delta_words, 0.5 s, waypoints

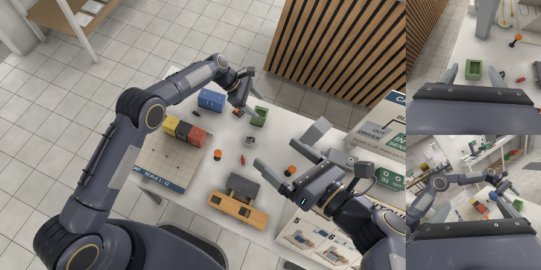R 164 505 191, -59 27 76, 80 31 52, 110. L 197 766 475, 72 65 -24, -32 0 -95, 71. Base. Camera 1687, 0 91 42, 100 0 0

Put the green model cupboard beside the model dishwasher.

R right 0 L right 24 down 46 near 9 tipnear 1 B500500500
